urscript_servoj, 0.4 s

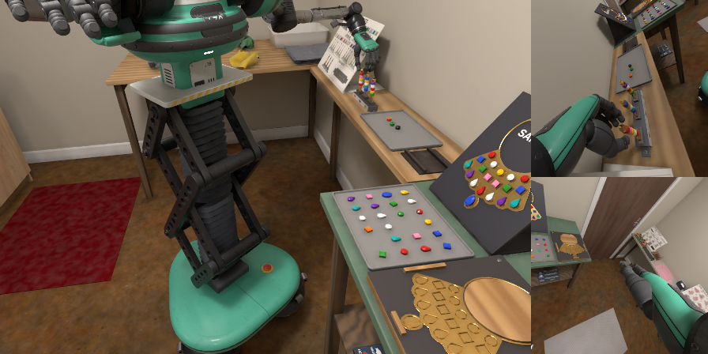R joints 66 111 -33 127 103 -76 25, 342 -377 1263, 0 0 -100, 100 0 0, 30, tips 55 104 74, 27 143 97, 5 153 102, -18 145 97, -40 123 85. L joints -45 45 74 57 93 -87 -90, 60 726 918, 0 0 -100, -97 26 0, 25, tips 15 -27 124, 21 -67 126, 4 -66 125, -12 -67 122, -28 -69 109. Torso joints 352. Base. Camera 799 -507 1334, -62 57 -55, 70 72 -4
servoj([1.1536, 1.9304, -0.5787, 2.2107, 1.7905, -1.3235, 0.4311]) # right
rq_move(177) # right
set_thumb([0.055, 0.104, 0.074]) # right
set_index([0.027, 0.143, 0.097]) # right
set_middle([0.005, 0.153, 0.102]) # right
set_ring([-0.018, 0.145, 0.097]) # right
set_little([-0.040, 0.123, 0.085]) # right
servoj([-0.7792, 0.7828, 1.2971, 1.0025, 1.6268, -1.5199, -1.5651]) # left
rq_move(189) # left
set_thumb([0.015, -0.027, 0.124]) # left
set_index([0.021, -0.067, 0.126]) # left
set_middle([0.004, -0.066, 0.125]) # left
set_ring([-0.012, -0.067, 0.122]) # left
set_little([-0.028, -0.069, 0.109]) # left
set_torso([0.352])
set_base([0.000, 0.000, 0.0000])

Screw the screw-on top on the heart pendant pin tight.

servoj([1.1525, 1.9298, -0.5793, 2.2113, 1.7890, -1.3223, 0.4321]) # right
set_middle([0.005, 0.153, 0.101]) # right
set_ring([-0.018, 0.144, 0.098]) # right
servoj([-0.8182, 0.5385, 1.3362, 1.3884, 1.4385, -1.1955, -0.9102]) # left
set_thumb([0.015, -0.026, 0.124]) # left
set_little([-0.028, -0.070, 0.109]) # left
set_base([0.000, 0.000, 0.0003])
